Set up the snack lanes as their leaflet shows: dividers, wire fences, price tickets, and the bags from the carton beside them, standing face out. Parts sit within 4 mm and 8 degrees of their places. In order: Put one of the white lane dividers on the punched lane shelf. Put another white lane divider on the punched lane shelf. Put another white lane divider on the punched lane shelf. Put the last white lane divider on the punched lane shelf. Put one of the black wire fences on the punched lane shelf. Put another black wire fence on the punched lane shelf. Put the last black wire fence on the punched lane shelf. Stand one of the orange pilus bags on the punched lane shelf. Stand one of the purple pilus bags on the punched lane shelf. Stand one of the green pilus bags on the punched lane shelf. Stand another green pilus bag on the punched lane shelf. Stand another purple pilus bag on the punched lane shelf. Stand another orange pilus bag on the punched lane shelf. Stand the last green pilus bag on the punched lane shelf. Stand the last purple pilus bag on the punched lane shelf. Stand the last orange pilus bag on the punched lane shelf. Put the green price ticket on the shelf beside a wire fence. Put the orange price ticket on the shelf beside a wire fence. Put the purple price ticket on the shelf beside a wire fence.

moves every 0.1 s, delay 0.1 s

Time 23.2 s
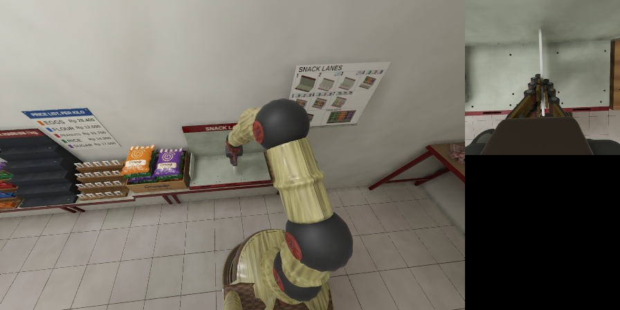C553 R501703392499597526599499510004e526556310 E494553

R450500495
R462505495
R476511496
R489508498
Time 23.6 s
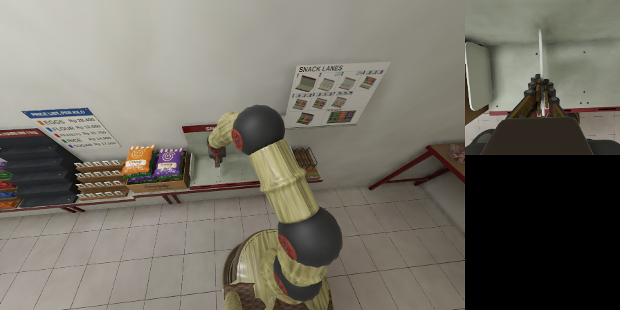C553 R480704390499597526599498510004e516560310 E494553

R499502499
hold
hold
hold
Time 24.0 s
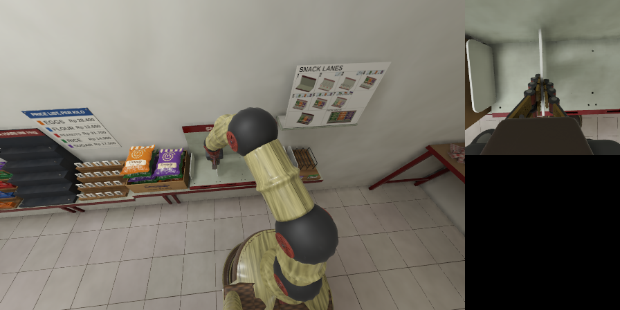C553 R477707390498597526599499510004e514562310 E494553

hold
hold
R502498499
hold
